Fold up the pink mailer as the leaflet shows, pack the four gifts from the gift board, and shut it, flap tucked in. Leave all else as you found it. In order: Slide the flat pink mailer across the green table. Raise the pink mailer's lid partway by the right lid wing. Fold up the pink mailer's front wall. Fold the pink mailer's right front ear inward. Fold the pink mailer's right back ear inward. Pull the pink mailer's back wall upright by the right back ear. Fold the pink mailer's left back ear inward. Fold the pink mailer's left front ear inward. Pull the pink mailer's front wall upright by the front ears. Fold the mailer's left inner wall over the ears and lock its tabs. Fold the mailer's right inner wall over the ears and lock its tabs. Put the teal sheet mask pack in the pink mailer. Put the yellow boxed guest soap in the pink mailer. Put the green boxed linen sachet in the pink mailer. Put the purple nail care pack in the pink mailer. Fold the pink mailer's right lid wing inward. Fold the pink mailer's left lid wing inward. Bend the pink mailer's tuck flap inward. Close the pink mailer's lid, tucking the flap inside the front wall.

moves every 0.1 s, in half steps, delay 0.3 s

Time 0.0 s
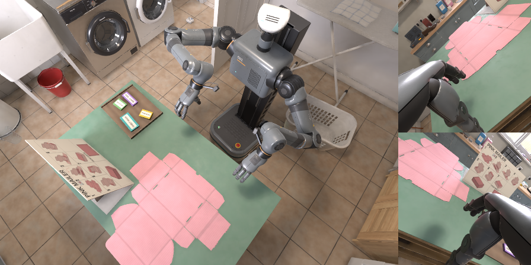C565 R487735395500600501424500435096t517487622i529606624m506607625r482607621e465705488 L552750321500600501576499565096t517513622i529394623m506393625r482393621e640756357

hold
R500496500 L500496500
R500488500e500488500 L500488500e500488500
R500476500e500476500 L500476500e500476502
R500466500e500464500 L500466500e502464502
R502456502e500458500 L500456502e500458500
R500448502e500452500 L500448502e498452496
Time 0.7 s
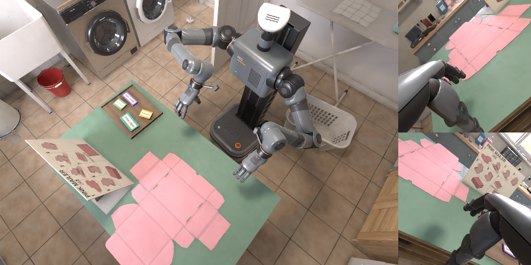C565 R487732395500600501424500435096t517487622i529606624m506607625r482607621e465703488 L552748321500600501576499565096t517513622i529394623m506393625r482393621e639753357

R500446500e500452500 L500446500e498452496
R500452500e500454500 L500452500e500456498
R500458500e500458500 L500458500e500458500
R500458500e500458500 L500458500e500458500
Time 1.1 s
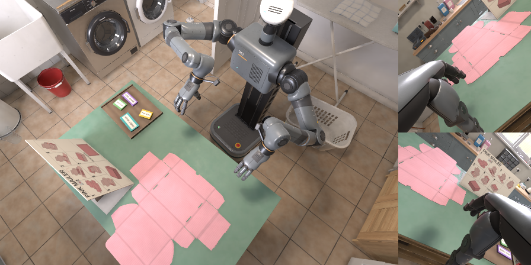C565 R487722395500600501424500435096t517487622i529606624m506607625r482607621e465693488 L552737321500600501576499565096t517513622i529394623m506393625r482393621e639743357

R500458500e500458500 L500458500e500458500
R500458500e500458500 L500458500e500458500
R500458500e500458500 L500458500e500458500
R500456500e500458500 L500458500e500458500
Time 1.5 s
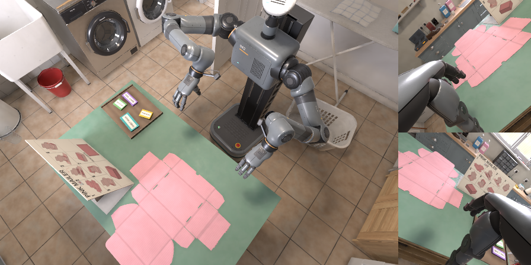C565 R487712395500600501424500435096t517487622i529606624m506607625r482607621e465683488 L552728321500600501576499565096t517513622i529394623m506393625r482393621e639734357

R500458500e500458500 L500458500e500460500
R500460500e500460500 L502460502e500460502
R500460502e500460500 L500460502e502460502
R502458502e500458500 L500458500e500458500
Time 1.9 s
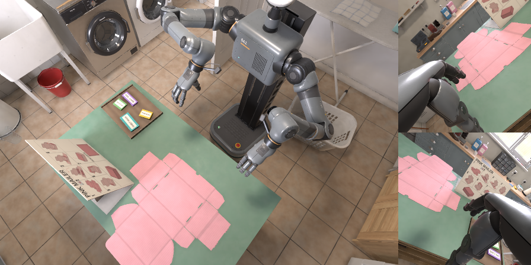C565 R487703395500600501424500435096t517487622i529606624m506607625r482607621e465674488 L552718321500600501576499565096t517513622i529394623m506393625r482393621e639724357

R500458500e500458500 L500458500e500458500
R500460500e500458500 L500460500e502458500
R500468500e500462502 L500466500e502462504
R500478500e500470502 L500478500e504470506
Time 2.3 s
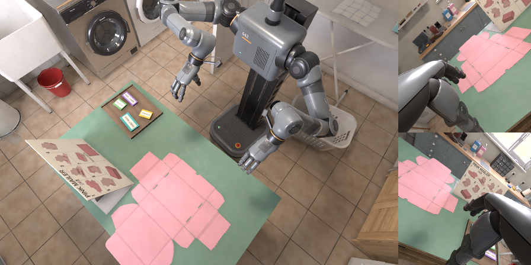C565 R487693395500600501424500435096t517487622i529606624m506607625r482607621e465665488 L552708321500600501576499565096t517513622i529394623m506393625r482393621e639715357

R500490500 L500490500
hold
L500498500
hold
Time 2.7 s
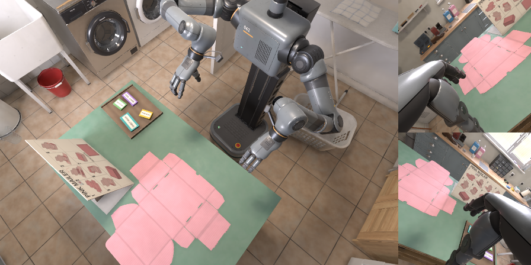C565 R487689395500600501424500435096t517487622i529606624m506607625r482607621e465659488 L552704321501600501576499565096t517513622i529394623m506393625r482393621e640709358

hold
hold
B500500503
B500500508
B500500516
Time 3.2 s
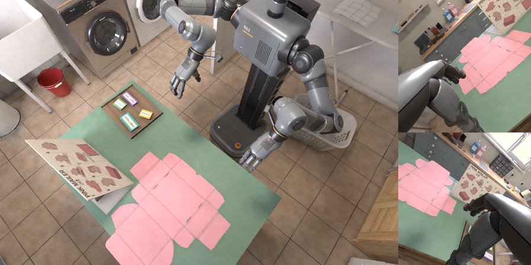C565 R487689395500600501424500435096t517487622i529606624m506607625r482607621e465659488 L552704321500600501576499565096t517513622i529394623m506393625r482393621e640709357

B500500524
L504500498 B500500531
R504498498 B500500537
B500500543
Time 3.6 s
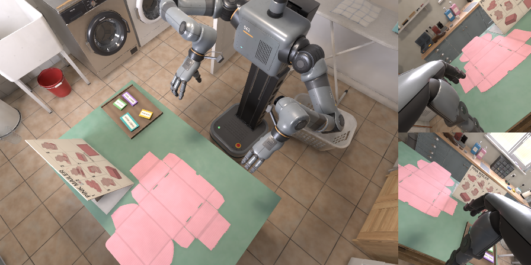C565 R490689391500600501427500432096t517487622i529606624m506607625r482607621e464659483 L558704319501600501573499568096t517513622i529394623m506393625r482393621e644709359

B500500549
B500500555
B500500560
B500500564
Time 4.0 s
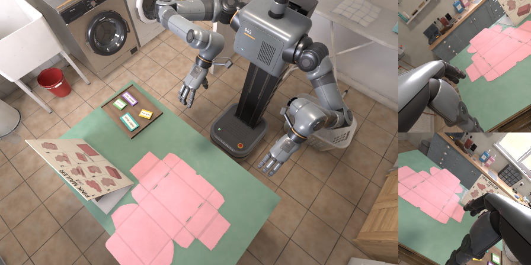C565 R499689380500600501434500425096t517487622i529606623m506607625r482607621e464659467 L574704317500600501565499576096t517513622i529394623m506393625r482393621e657709367

L504500502 B500500569
R502500500 B500500573
B500500577
B500500580
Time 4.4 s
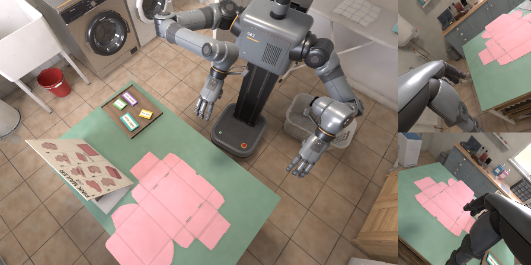C565 R516689365499600501449500414096t517487622i529606624m506607625r482607621e466659443 L602704316500600501551499586096t517513622i529394623m506393625r482393621e675709382

B500500582
B500500584
B500500585
B500500586
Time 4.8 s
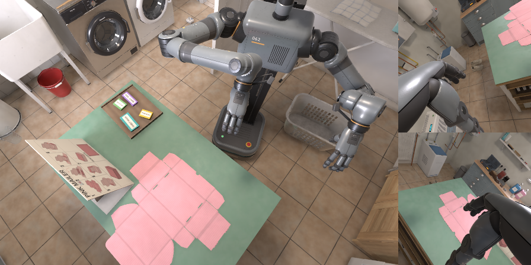C565 R542689351499600500471500404096t517487622i529606623m506607625r482607621e476659414 L637704324500600501529499596096t517513622i529394623m506393625r482393621e693709405

B500500585
B500500585
L500498500 B500500584
B500500582
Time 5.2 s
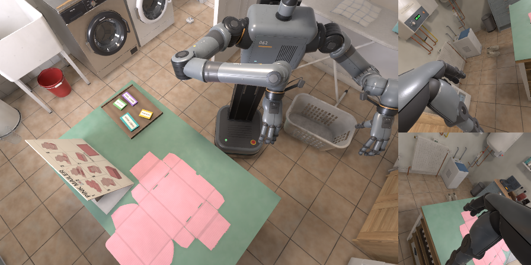C565 R577689342499600500499500400096t517487622i529606623m506607625r482607621e493659387 L676704343500600501501499600096t517513622i529394623m506393625r482393621e705709433

B500500579
B500500576
B500500572
B500500568
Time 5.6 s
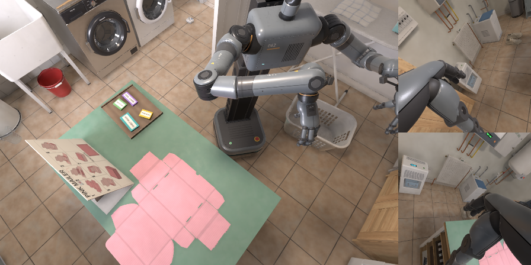C565 R605689342499600500520500402096t517487622i529606623m506607625r482607621e515659366 L701704365499600501479499598096t517513622i529394623m506393625r482393621e710709462

B500500563
B500500558
B500500552
B500500547
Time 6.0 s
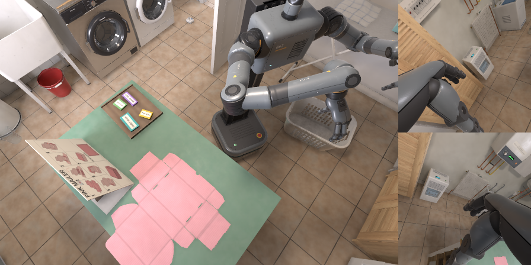C565 R631689349499600500541500409096t517487622i529606623m506607625r482607621e538659353 L720704391499600501459499591096t517513622i529394623m506393625r482393621e709709488

L498500498 B500500540
B500500534
R498498498 B500500527
L498498498 B500500521
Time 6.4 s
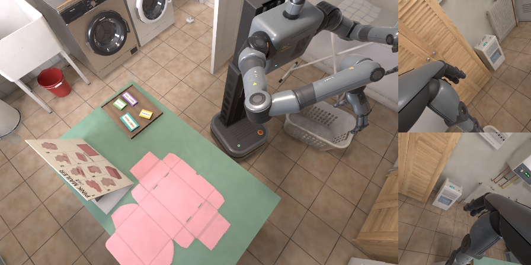C565 R649689356499600500554500416096t517487622i529606623m506607625r482607621e555659346 L731704412499600500445499584096t517513622i529394623m506393625r482393621e705709505

R496500498 B500500513
L498500498 B500500506
L498500498 B501500499
B503500491
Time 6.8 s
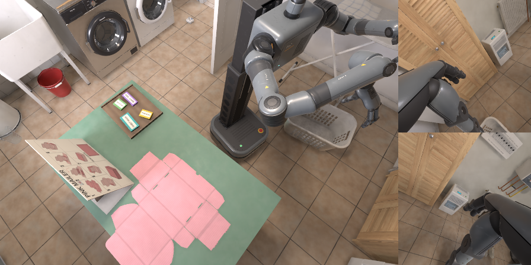C565 R657689361499600499561500421096t517487622i529606624m506607625r482607621e563659344 L735704423499600500439499579096t517513622i529394623m506393625r482393621e702709512

B506500482
B509500473
L500500494 B512500465
R498500496 B514499458
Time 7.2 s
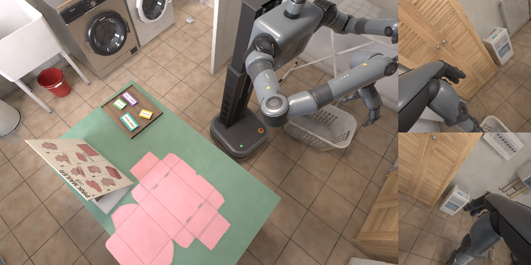C565 R656689360499600499560500420096t517487622i529606624m506607625r482607621e561659344 L734704421499600500440499580096t517513622i529394623m506393625r482393621e704709509

R498500496 B517499452
L498500498 B519499447
R498500498 B521499442
B523499435
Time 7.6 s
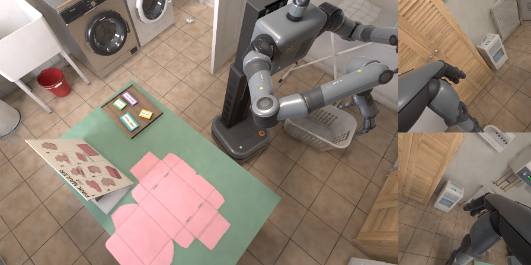C565 R647689349499600500551500414096t517487622i529606624m506607625r482607621e550659343 L731704400499600500449499586096t517513622i529394623m506393625r482393621e711709489

B525498430
B527498425
L496498498 B528498423
L496498498 B528498421
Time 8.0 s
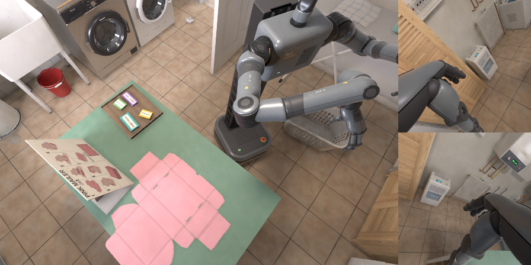C565 R629689332499600500534500406096t517487622i529606623m506607625r482607621e532659345 L722704367499600501465499594096t517513622i529394623m506393625r482393621e719709457

R498500500 B529498418
B530498417
B530497417
B529497417
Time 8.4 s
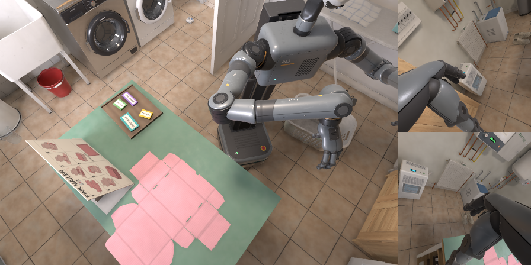C565 R602689316499600500511500401096t517487622i529606623m506607625r482607621e511659352 L700704328500600501489499599096t517513622i529394623m506393625r482393621e719709416

B529497420
B529498424
B527498426
B526498427
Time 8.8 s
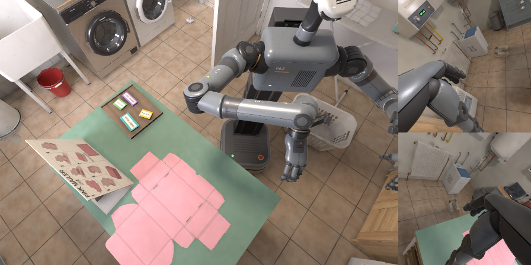C565 R570689306499600500486500401096t517487622i529606623m506607625r482607621e491659364 L668704293500600501514499599096t517513622i529394623m506393625r482393621e708709374

B525498430
B523498437
B520498443
B518498449
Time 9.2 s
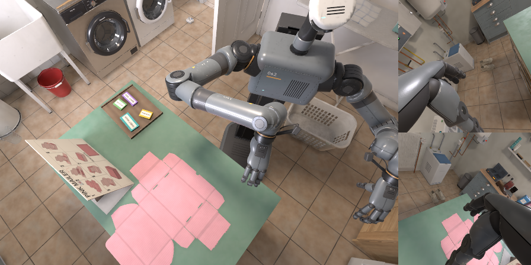C565 R541689305499600501464500407096t517487622i529606623m506607625r482607621e476659379 L633704270500600501536499593096t517513622i529394623m506393625r482393621e691709340

R504498504 B516499456
L504500502 B514499463
L504500500 B511499470
R502500500 B508499476
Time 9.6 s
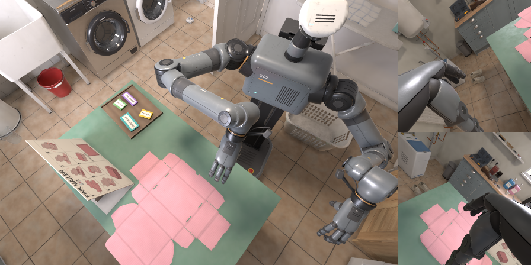C565 R518689308499600501448500414096t517487622i529606623m506607625r482607621e468659391 L603704258500600501551499586096t517513622i529394623m506393625r482393621e674709319

L502498502 B505499484
R504498500 L504498504 B503499491
hold
L504500500
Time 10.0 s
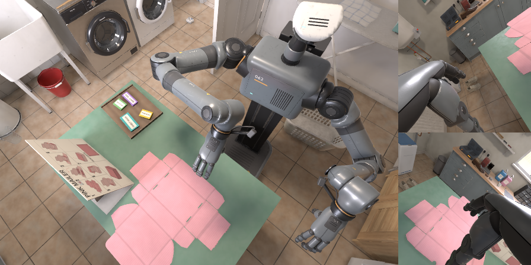C565 R507689311500600501442500419096t517487622i529606623m506607625r482607621e465659397 L589704254501600501558499581096t517513622i529394623m506393625r482393621e665709310

hold
hold
hold
B500500500
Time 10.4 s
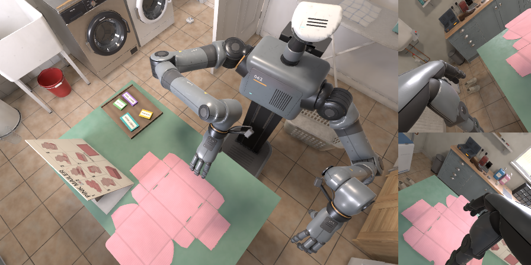C565 R507689311499600501441500419096t517487622i529606624m506607625r482607621e465659397 L588704254500600501559499581096t517513622i529394623m506393625r482393621e664709310

Rm500491501r500497501
Rm500466493r502477499
Rm500445472r505443481
Ri500499500m500449457r505440456
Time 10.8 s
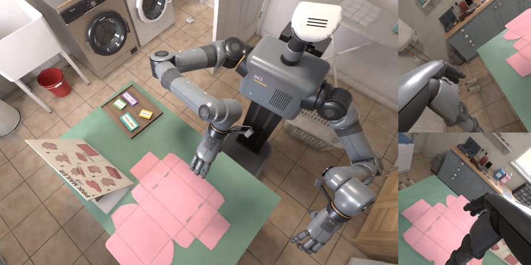C565 R507689311499600501441500419096t517487622i529606624m506607625r482607621e465659397 L587704254500600501559499581096t517513622i529394623m506393625r482393621e664709310

Rm500472462r503460450
hold
Rm500497492
Rm500499495r500500495
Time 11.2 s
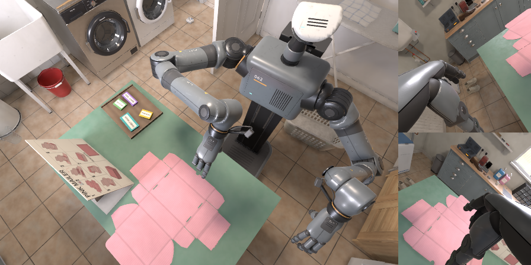C565 R507689311499600501441500419073t517487622i529605624m506548591r487545592e465659397 L588704254500600501559499581096t517513622i529394623m506393625r482393621e664709310

Rm500500496r500501497
R504502500500500496500
R514506500500500490500
R528512499497502480500e498508502
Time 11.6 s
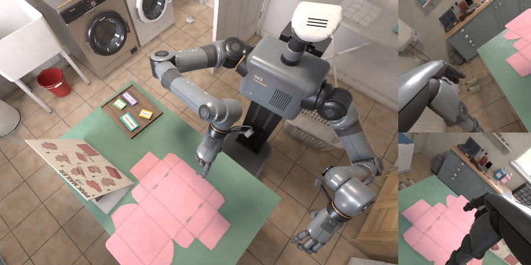C565 R507689311499600501441500419071t517487622i529605624m506544576r487540568e465659397 L588704254500600501559499581096t517513622i529394623m506393625r482393621e664709310

R542516499497502468500e498510504
R554516498497504458500e496518506
R566516500498508448500e496522506
R578510501500510438500e496530506
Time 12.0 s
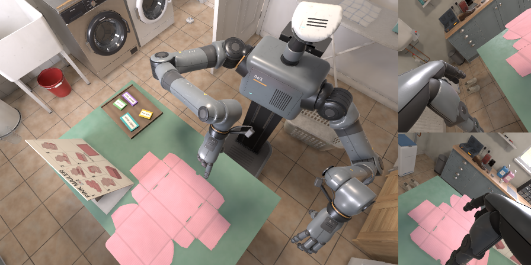C565 R512691311510599499440506420071t517487622i529605624m506544575r487540567e464661397 L588704254500600501559499581096t517513622i529394623m506393625r482393621e664709310

R586500501504516426500e496534508
R588486501507522416500e496534510
R586468499511528406500e496538514
R578450493519534397500e498548512
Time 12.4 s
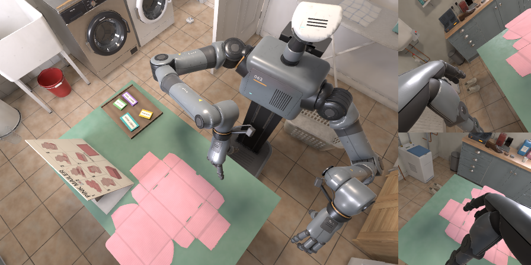C565 R529693311549587497443530424071t517487622i529605624m506544575r487540567e464667398 L588704254500600501559499581096t517513622i529394623m506393625r482393621e664709310

R560434486528540389500e499552516
R533420475536546381500e501548518
R503412462544550373500e501554524
R464412449552554364500e505558524
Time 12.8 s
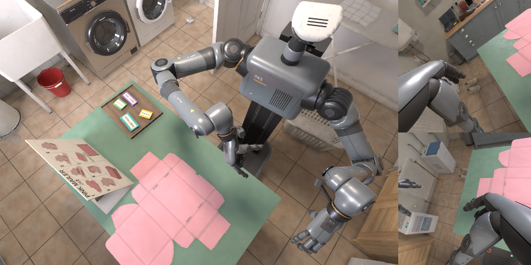C565 R548683309593535486464573441071t517487622i529605624m506544575r487540567e463676400 L588704254500600501559499581096t517513622i529394623m506393625r482393621e664709310

R426422436557556360500e507560526
R390444430559556360500e509560528
R360474431561554360500e513560528
R340512435561554358500e515560528
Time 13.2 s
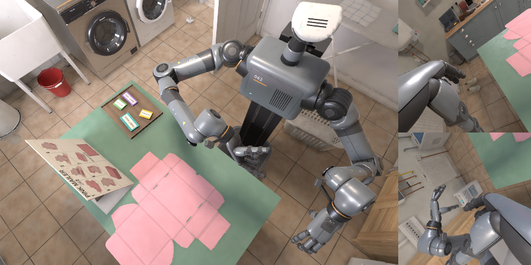C565 R543660296567453442542588478071t517487622i529605624m506544575r487540567e464686405 L588704254500600501559499581096t517513622i529394623m506393625r482393621e664709310

R330554448561554358500
R329590464558556362500
R331614485554558368500
R336624507546560378500
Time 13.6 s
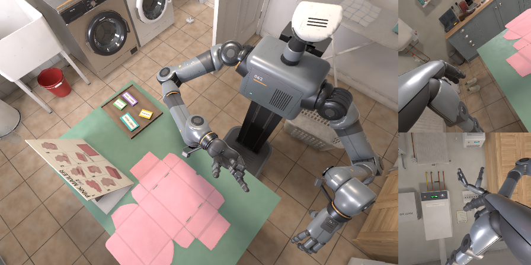C565 R507661281483464408595519475071t517487622i529605624m506544575r487540567e467698411 L588704254500600501559499581096t517513622i529394623m506393625r482393621e664709310

R345622529538564391500
R356616551535568403500e523542523
R368610566531568413500
R386606578527566421500
